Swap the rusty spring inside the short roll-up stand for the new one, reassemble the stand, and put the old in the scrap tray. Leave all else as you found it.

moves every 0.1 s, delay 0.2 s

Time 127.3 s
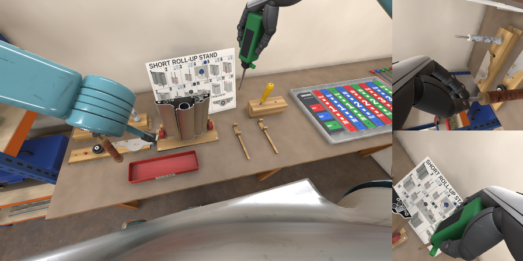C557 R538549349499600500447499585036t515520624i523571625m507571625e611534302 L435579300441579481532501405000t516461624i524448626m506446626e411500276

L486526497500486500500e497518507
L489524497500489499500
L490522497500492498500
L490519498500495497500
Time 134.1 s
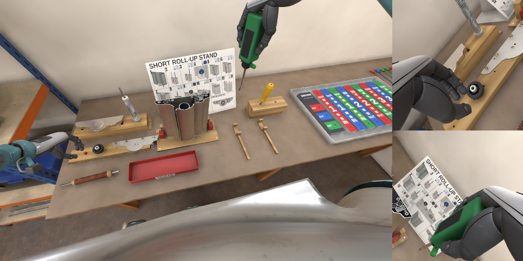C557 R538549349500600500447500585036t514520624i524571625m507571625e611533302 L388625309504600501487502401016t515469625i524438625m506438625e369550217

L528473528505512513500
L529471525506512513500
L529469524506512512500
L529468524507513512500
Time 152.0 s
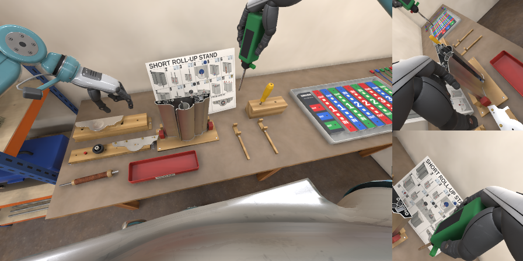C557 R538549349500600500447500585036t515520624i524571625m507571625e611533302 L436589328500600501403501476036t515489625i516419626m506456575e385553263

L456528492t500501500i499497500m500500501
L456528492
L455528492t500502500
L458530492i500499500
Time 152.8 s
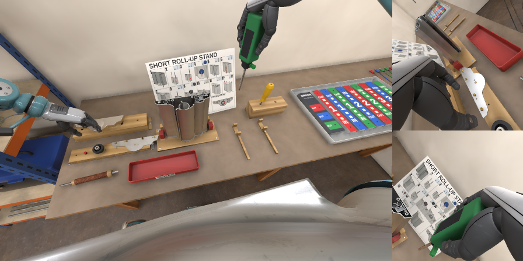C557 R538549349500600500447500585036t515520624i524571625m507571625e611533302 L400615321501600500403501476035t515488625i515419626m506456574e378559249

R500499500 L487533498
L492522498
hold
L500502500
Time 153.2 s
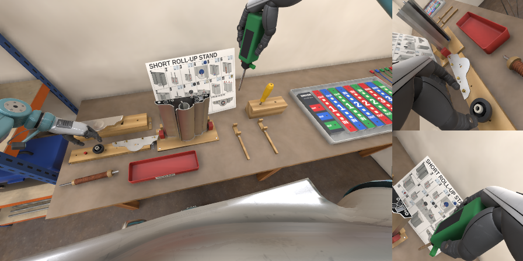C557 R538549349500600500447500585036t515520624i524571625m507571625e611533302 L392631320501600500403501476035t515488625i515419626m506456574e382565251

hold
hold
L500505500
L500510500
L500515501
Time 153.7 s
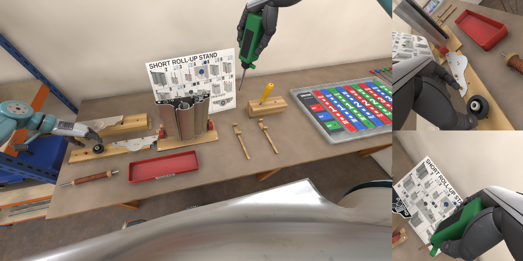C557 R538549349500600500447500585036t515520624i524571625m507571625e611533302 L392633320500600500403500476035t515488625i515419626m506456574e383566252

L500518501
L501518500
L500516500
L500512500
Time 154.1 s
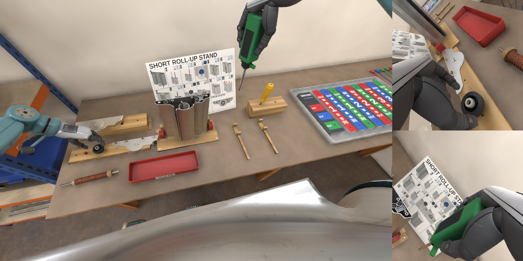C557 R538549349500600500447500585036t515520624i524571625m507571625e611533302 L392639320500600500403500476035t515488625i515419626m506456574e385568254

L500509500
hold
hold
L500500500
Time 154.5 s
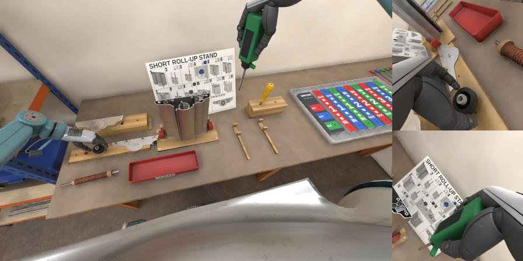C557 R538549349500600500447500585036t515520624i524571625m507571625e611533302 L392644320500600500403500476035t515488625i515419626m506456574e388571256

hold
Lt500497500i500503500
Lt500495500i500505500
Li500505500
Lt500495500i500506500
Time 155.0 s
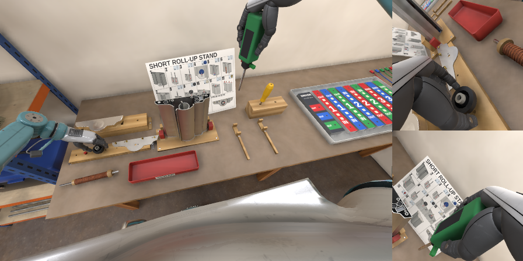C557 R538549349500600500447500585036t515520624i524571625m507571625e611533302 L392645320500600500403500476033t515487625i515420626m506456574e388571256

Lt500496500i500506500
Lt500496500i500506500
Lt500497499
Lt500489498i501511498m500500498
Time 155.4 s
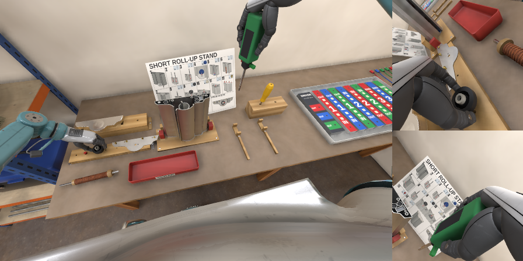C557 R538549349500600500447500585036t515520624i524571625m507571625e611533302 L392645320500600500403500476026t516482625i515426626m506456574e388571256

Lt501482496i502518495m500500497
Lt501480496i503520495m500500497
L500499500t502478495i503521494m500500497
L500497500m500500497
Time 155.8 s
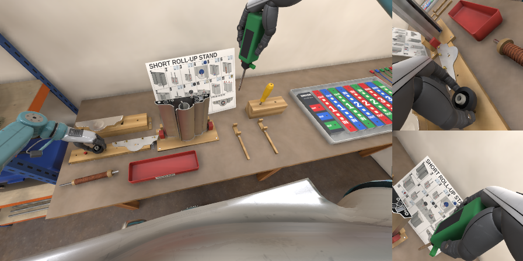C557 R538549349500600500447500585036t515520624i524571625m507571625e611533302 L392645320500600500403500476024t515481624i515428625m506456572e388571256

L500493500m500500497
L502487500i502520495m500500497
L504482501
L509474502m500500497
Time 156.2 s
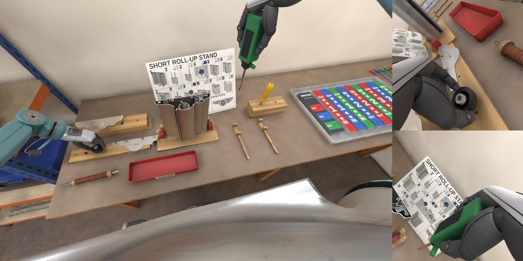C557 R538549349500600500447500585036t515520624i524571625m507571625e611533302 L392643320500600500403500476024t515481624i515428625m506456568e388570255

L514467502e486486491
L520463503m500500497e487484493
L526461505
L533460507
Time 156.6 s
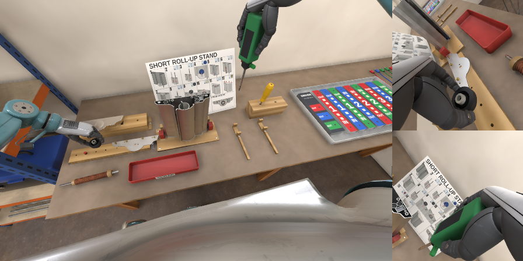C557 R538549349500600500447500585036t515520624i524571625m507571625e611533302 L397630321500600500403500476023t516481624i515428625m506456565e383566252

L537460507t501479495m500499499
L540462508
L541464508
L543465508
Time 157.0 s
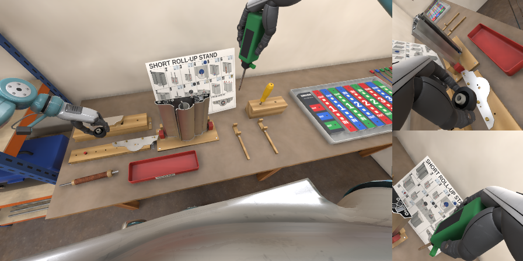C557 R538549349500600500447500585036t515520624i524571625m507571625e611533302 L411613324500600500403500476024t516481624i515428625m506456563e380561251

L543465508e507488518
L543465508
L543466508500500499500
L543469508
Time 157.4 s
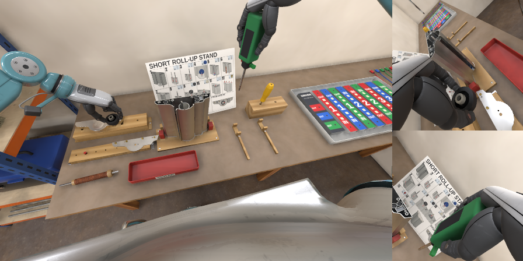C557 R538549349500600500447500585036t515520624i524571625m507571625e611533302 L430598328500600500403500476024t515480624i515428625m506455563e382556257

L543473509
L543479510
L543485510e522491524
L544492511e524493523
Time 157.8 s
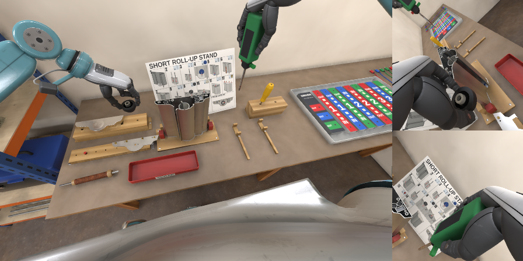C557 R538549349500600500447500585036t515520624i524571625m507571625e611533302 L449585332500600500403500476024t515480624i515428625m506455563e389552267

L544497511e527498522
L542501511e527500519
L540502510e527500517
L536504509e526499515
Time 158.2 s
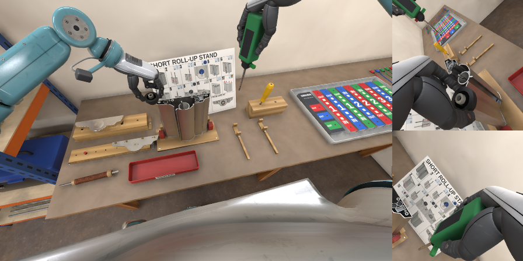C557 R538549349500600500447500585036t515520624i524571625m507571625e610533302 L468582336500600500403500476024t515480624i515428625m506455563e399549278

L533504508
L526503506
L519504504
L512503503
